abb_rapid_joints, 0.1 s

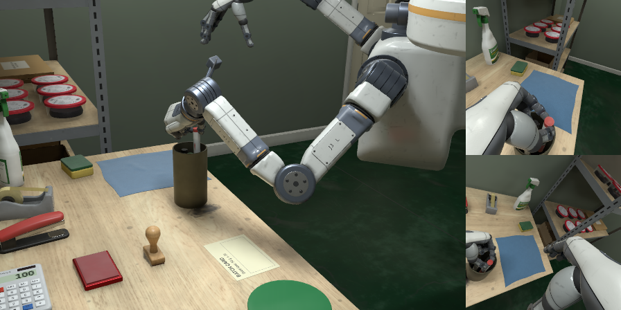R joints 123 6 -79 80 -95 99 -107, 438 63 399, 0 0 -100, 100 0 0, 96, tips 15 -12 123, 21 106 124, 4 106 125, -13 107 122, -28 104 102. L joints 32 32 0 102 68 -87 29, 488 156 193, -9 -67 -74, -99 10 3, 5, tips 16 -32 124, 16 -59 125, 7 -45 62, -10 -43 56, -22 -42 51. Torso joints 653. Camera 12 1280 624, 29 -88 -38, -95 -32 2
T_ROB_R: MoveAbsJ [123.4,5.7,-79.4,79.7,-95.4,99.4,-106.8], vmax, fine, tool0;
T_ROB_R: g_MoveTo 96.0;
T_ROB_R: Set_thumb [14.9,-12.0,123.1];
T_ROB_R: Set_index [21.1,105.6,124.2];
T_ROB_R: Set_middle [3.9,106.3,125.3];
T_ROB_R: Set_ring [-12.6,106.7,121.6];
T_ROB_R: Set_little [-28.2,104.3,102.2];
T_ROB_L: MoveAbsJ [31.9,31.8,-0.3,101.8,67.8,-87.0,29.5], vmax, fine, tool0;
T_ROB_L: g_MoveTo 5.2;
T_ROB_L: Set_thumb [15.9,-31.7,124.1];
T_ROB_L: Set_index [16.2,-58.5,125.4];
T_ROB_L: Set_middle [6.9,-45.4,62.2];
T_ROB_L: Set_ring [-10.0,-42.8,55.8];
T_ROB_L: Set_little [-21.8,-41.5,50.8];
Set_torso [653.2];

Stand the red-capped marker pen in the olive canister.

T_ROB_L: MoveAbsJ [28.1,31.2,-0.1,101.4,66.9,-84.1,26.7], vmax, fine, tool0;
T_ROB_L: g_MoveTo 0.0;
T_ROB_L: Set_thumb [16.8,-41.2,121.0];
T_ROB_L: Set_index [17.6,-49.0,122.0];
T_ROB_L: Set_middle [6.8,-44.9,62.4];
T_ROB_L: Set_ring [-10.1,-43.1,55.7];
T_ROB_L: Set_little [-21.4,-41.5,50.7];
